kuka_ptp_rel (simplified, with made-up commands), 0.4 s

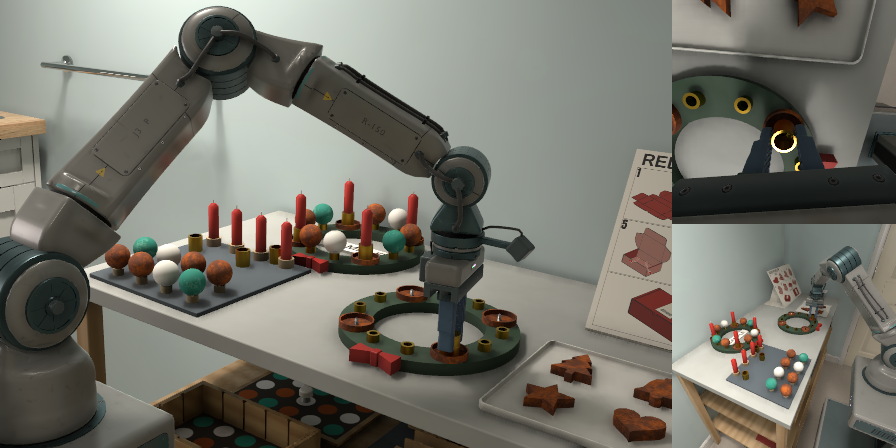R joints 5 43 -53 95 38 61 12, 466 -350 45, 0 -1 -100, -99 -15 0, 26. Torso joints 394. Base. Camera -449 -787 491, 79 55 -28, 58 -82 3

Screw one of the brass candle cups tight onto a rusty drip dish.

PTP_REL {A1 -4.61, A2 5.25, A3 -9.42, A4 0.27, A5 8.27, A6 4.38, A7 39.48}
GRIP(20.4)
